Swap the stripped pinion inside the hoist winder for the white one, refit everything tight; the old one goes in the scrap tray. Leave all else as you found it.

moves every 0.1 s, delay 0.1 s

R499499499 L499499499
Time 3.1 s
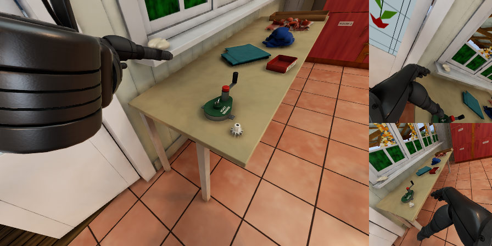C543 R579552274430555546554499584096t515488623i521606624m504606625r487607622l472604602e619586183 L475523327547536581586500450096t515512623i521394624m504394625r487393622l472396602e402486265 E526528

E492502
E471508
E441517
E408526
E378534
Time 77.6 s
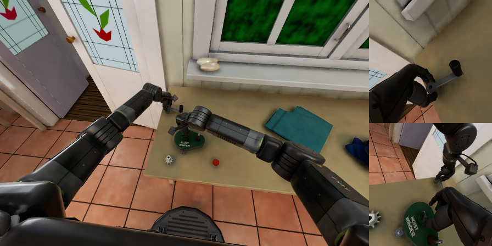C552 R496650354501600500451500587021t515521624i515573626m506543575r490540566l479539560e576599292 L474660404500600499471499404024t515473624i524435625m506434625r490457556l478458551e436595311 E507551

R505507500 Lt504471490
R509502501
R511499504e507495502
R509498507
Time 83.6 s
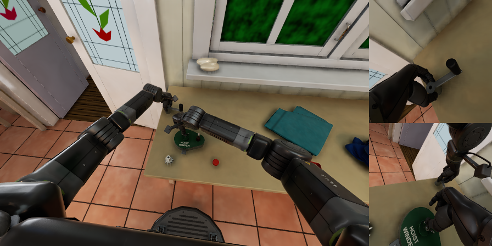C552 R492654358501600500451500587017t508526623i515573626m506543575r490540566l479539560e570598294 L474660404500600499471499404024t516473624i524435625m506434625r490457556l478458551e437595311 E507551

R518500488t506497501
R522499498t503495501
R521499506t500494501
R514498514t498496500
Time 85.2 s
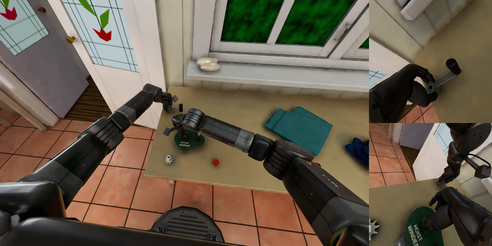C552 R492653356500600500451500587021t515521624i515573626m506543575r490540566l479539560e572598294 L474660404500600499471500404024t516473624i524435625m506434625r490457556l478458551e437595311 E507551

R522499498
R520499507
R515499513
R507499515
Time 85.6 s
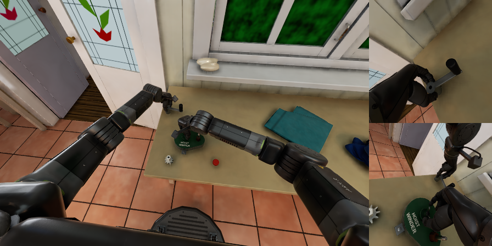C552 R500653355500600500451500587021t515521624i515573626m506543575r490540566l479539560e578599291 L474660404500600499471499404024t516473624i524435625m506434625r490457556l478458551e437595311 E507551

R501499513
Lt504471489i497514496m500516493
R500498502
hold
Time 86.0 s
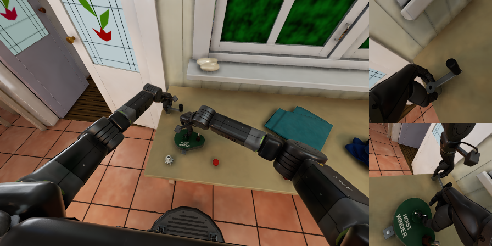C552 R501654360500600500451500587021t515521624i515573626m506543575r490540566l479539560e577597293 L474660404500600499471499404024t516473624i524435625m506434625r490457556l478458551e437595311 E507551

hold
hold
hold
hold
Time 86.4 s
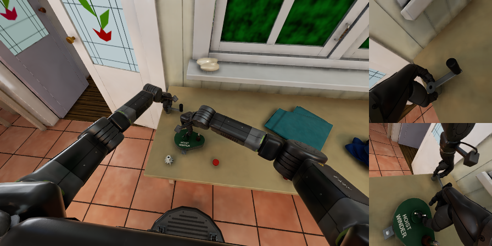C552 R501653360500600500451500587021t515521624i515573626m506543575r490540566l479539560e577597293 L474660404500600499471500404024t517473624i524434625m507434625r490457556l478458551e437595311 E507551

hold
R501499499
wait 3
R501500494500501500500t500504500i500496500
R502500488500503500500i500496499m500500499
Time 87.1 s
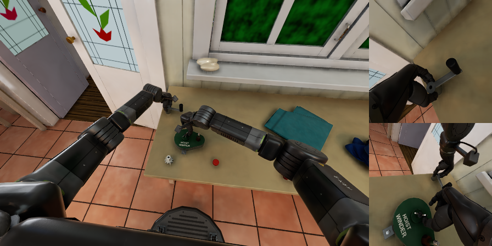C552 R501653360500600500451500587021t515521624i515573626m506543575r490540566l479539560e577597293 L474660404500600499471500404024t517473624i524434625m507434625r490457556l478458551e437595311 E507551

R501500486500504500500t500509498i501491498m500500497r500500498l500500498
R499499487500504500500t500501500i500498500m499500500r500500499l500499500
R495500489500504500500t500505499i500495500m500500499l500500499 Lt502471489m499515493
R494500491500504500500t499497501i499502501m500500502r500500501l500500501
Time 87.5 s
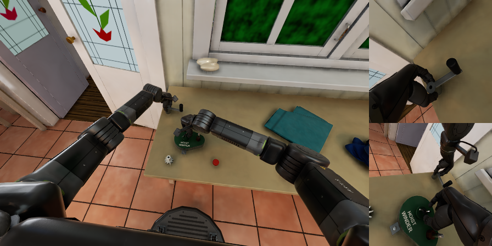C552 R502654355500600500455500589011t515528624i516566624m506543573r490540565l479539559e579599291 L474660404500600499471500404024t517473624i524434625m507434625r490457556l478458551e437595311 E507551

R494500494t500498500
Rt500497501
R499500498
R501500499
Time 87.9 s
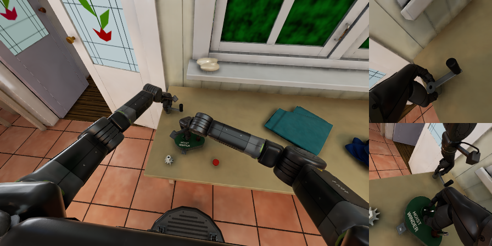C552 R500654353500600500458500591015t515526624i515568625m506543574r490540566l479539560e578601290 L474660404500600499471500404024t517473624i524434625m507434625r490457556l478458551e437595311 E507551

Rt500506500i500495500
Rt500507500
Ri500495500
Rt500505500i501495500
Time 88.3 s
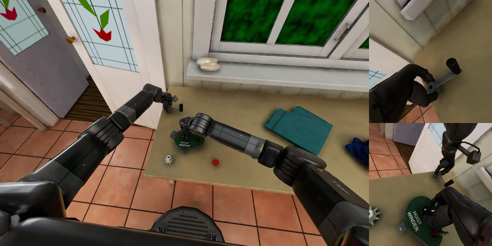C552 R500654353500600500458500591009t515529625i515565625m506543574r490540566l479539560e578601290 L474660404500600499471499404024t517473624i524434625m507434625r490457556l478458551e437595311 E507551

Rt500505500i501495500
Rt500505500i501495500
Rt500502499i500497499 Lt501471490
R500499499t501508497i501492497m500500498r500500499l500500499
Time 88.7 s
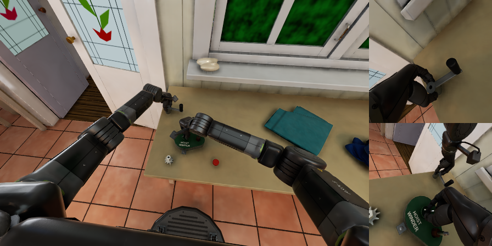C552 R500654353500600500458500591003t515534625i516561626m506543575r490540566l479539560e578601290 L474660404500600499471499404024t517473624i524434625m507434625r490457556l478458551e437595311 E507551

Rt501513495i502487495m500500497r500500497l500500497
Rt501515495i502486495l501500497
R500499499500495500500m500500497r500500497
R500499499500487500500m500500497r500500497l501501498
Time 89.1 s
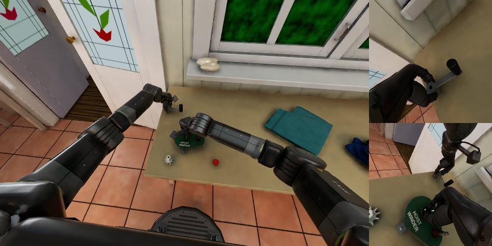C552 R500654353500600500458500591002t515535624i516559625m506543572r490540564l479539557e578601290 L474660404500600499471499404024t515473624i524435625m507434625r490457556l478458551e437595311 E507551

R501498499500479500500m500500497l501500498e510486507
R501498499500473500500m500500497r500500497l500500498
R501498500500472501500m500500497r500500497l500500498
R500498500500474501500
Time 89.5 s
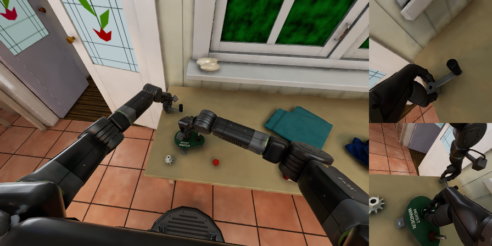C552 R500654353501600500437500577002t515535624i516559625m506544569r490540561l479540555e581596292 L474660404500600499471499404024t515473624i524435625m507434625r490457556l478458551e437595311 E507551

R500497500500481500500t502514495m500500497r500501497l500501498
R500496499
R500495499
R500495499m500501498r500501499l500501499
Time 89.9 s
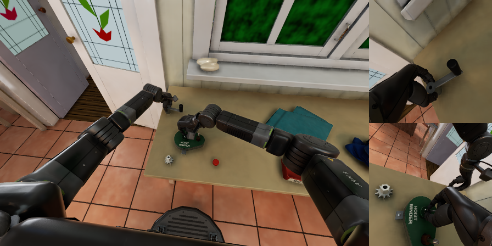C552 R500654353500600500418500558002t515535624i516559625m507544565r490541557l479541552e582592294 L474660404500600499471499404024t515473624i524435625m507434625r490457556l478458551e437595311 E507551

hold
hold
Rt502514496m500500499r499501499
hold
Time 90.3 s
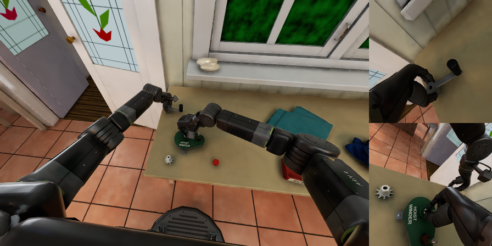C552 R500653353500600500418500558002t515535624i516559625m507545564r490541557l478542552e582592294 L474660404500600499471499404024t515473624i524435625m507434625r490457556l478458551e437595311 E507551

hold
R501490498
R502484495
R505485485
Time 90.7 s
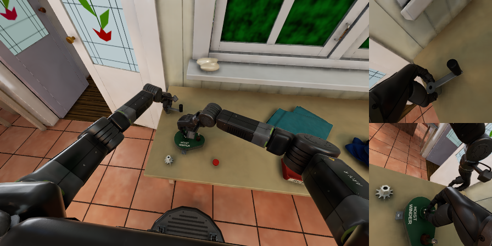C552 R500652353500600500418501558002t515535624i516559625m507545563r490542556l478542551e582591294 L474660404500600499471499404024t515473624i524435625m507434625r490457556l478458551e437595311 E507551

R509494471500499500500
R514505458e528505482
R517514450500498500500e531509476
R518521446e529513471
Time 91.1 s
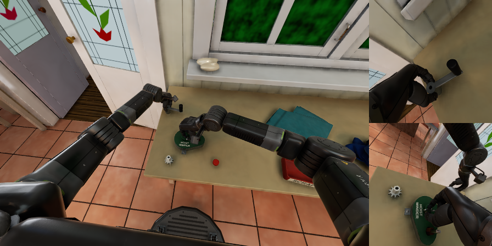C552 R503649343500600500418500557002t515535624i516559625m507545563r490542556l478542551e590591291 L474660404500600499471499404024t515473624i524435625m507434625r490457556l478458551e437595311 E507551

R517524448e525515469
R513526460
R508528473500499500500
R503523487 L500500499
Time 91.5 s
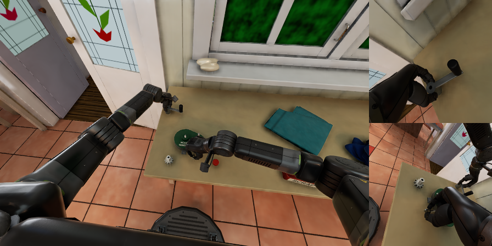C552 R510658324500600500417500556002t515535624i516559625m507545563r490542556l478542551e600597279 L474660405500600499471499404024t515473624i524435625m507434625r490457556l478458551e437595311 E507551

R501517495t502511497i502490497r500501500
R500508499t501504499i501497499 Lt503470489i498513496
R500503500t500499500i500501500r500499500
Rt500499500r500499500
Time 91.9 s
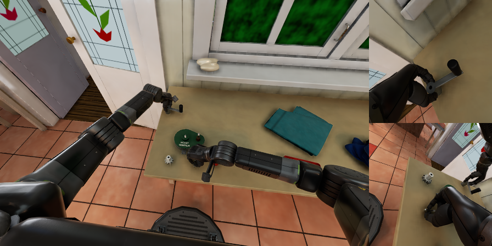C552 R511666321500600500417500556003t515534624i516560625m507545563r490543556l478542551e600600276 L474660405500600499471499404024t515473624i524435625m507434625r490457556l478458551e437595311 E507551

Rt499498500i499501500
Rt500498500i500502500
Rt500494500i500506500m500500502r500500501l500499501
Rt500493500i500507500m500498504r500499502l500498504
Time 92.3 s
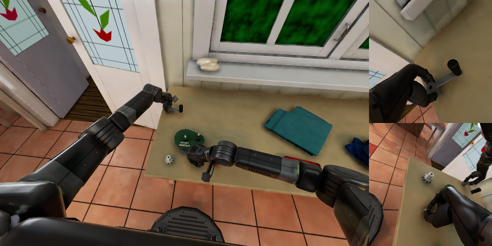C552 R511666321500600500417500556006t515532625i515562625m507545563r490542556l478542551e600600276 L474660405500600499471499404024t515473624i524435625m507434625r490457556l478458551e437595311 E507551

Ri499505500m500499507r500499506l500499503
Rm500500506r500499504l501498503
R500498499m500500503r500500503l501499504
R500491499m500500502r500500502l501499504
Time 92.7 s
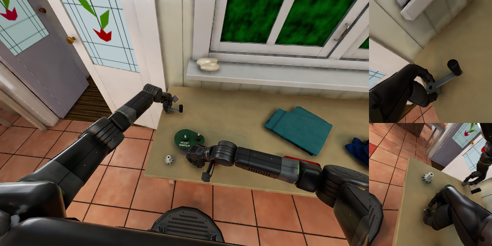C552 R511666321500600500417500556015t515526625i515568625m507543569r490540561l478540555e600600276 L474660405500600499471499404024t515473624i524435625m507434625r490457556l478458551e437595311 E507551

R500482500t500498500i500502500m500500502r500500502l500501503
R498476504t500493500i500507500r500500502l501500502
R496474510t500491500i500509500m499500502r500500502
R492475523499499500500m499500502r500500502
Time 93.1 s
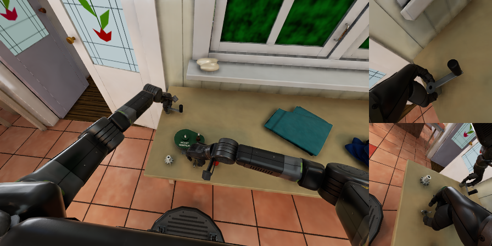C552 R510661321500600501417500556019t515523625i515571626m507543572r490540563l478539559e601598277 L474660405500600499471499404024t515473624i524435625m507434625r490457556l478458551e437595311 E507551

R488476536500498500500m500500502r500500502
R484479545500498500500
R483483547m500500501
R484488546500499500500e471486527
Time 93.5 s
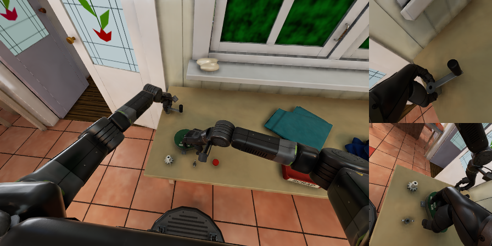C552 R506652334500600500416500554029t515516625i515578626m506543574r490540566l479539560e596593286 L474660405500600499471499404024t515473624i524435625m507434625r490457556l478458551e437595311 E507551

R486493541
R490501531501499500500
R493510519
R498518508501499500500
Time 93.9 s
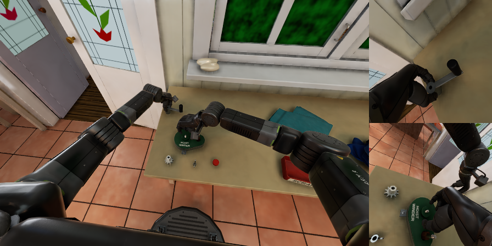C552 R500649351500600500415500553029t515516625i515578626m506543574r490540566l479539560e585589295 L474660404500600499471499404024t515473624i524435625m507434625r490457556l478458551e437595311 E507551

R500522501t500503500i500497500
R501519499t500505500i500495500
R500513499t500505500i500495500
Rt500505500i500494500
